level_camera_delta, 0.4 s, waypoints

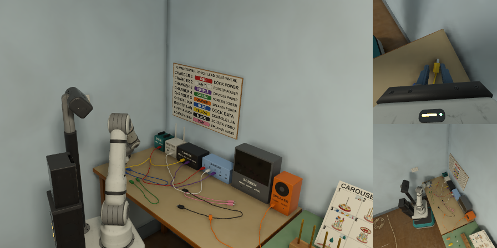R -402 934 1710, -53 82 23, -26 -41 87, 28. Base. Camera 970, 1 36 93, 100 -3 0

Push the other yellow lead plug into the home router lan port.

R500496509459500488500 B500500500
